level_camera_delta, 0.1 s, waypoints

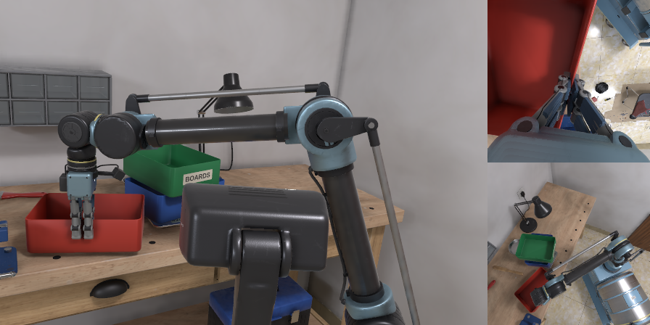R -351 465 915, 0 100 0, 18 0 -98, 3. Camera 540, 2 27 96, 100 -9 0

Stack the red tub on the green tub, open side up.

R494458492500500501498
